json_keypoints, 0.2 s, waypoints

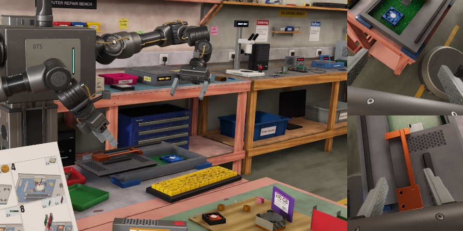R 509 9 901, -1 63 -78, 100 3 1, 57. L 394 425 1003, 30 -60 -74, -90 -44 0, 110. Camera 1819 -773 1327, -76 61 -22, 62 79 5
{"right": {"points": [510.4, -65.7, 994.7, 470.5, 8.2, 900.9, 547.0, 10.6, 901.4]}, "left": {"points": [358.4, 497.3, 1091.8, 335.7, 396.5, 1002.6, 452.2, 454.2, 1002.6]}}

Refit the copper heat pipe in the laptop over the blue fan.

{"right": {"points": [509.4, -81.6, 998.0, 468.3, -9.2, 903.4, 544.8, -6.0, 903.6]}, "left": {"points": [358.4, 497.6, 1091.6, 335.9, 396.9, 1002.3, 452.3, 454.8, 1002.3]}}
